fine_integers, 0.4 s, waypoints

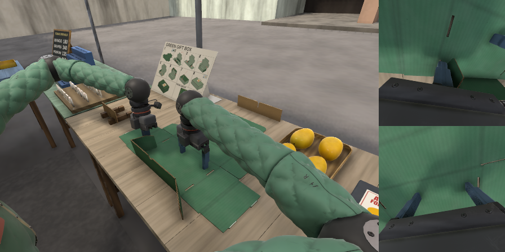R 667 -35 15, 0 0 -100, 1 -100 0, 109. L 584 132 26, -10 -21 -97, 3 -98 20, 0. Base. Camera 298 -484 513, 53 66 -53, 76 -65 -5
66726,-3528,1477,31413,109,-12,10896,58377,13193,2621,29306,291,-1500,0,0,0,0

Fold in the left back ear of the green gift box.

66696,-3438,172,31372,114,-58,11000,62422,19256,5441,30123,190,27,2000,8,-12,-10
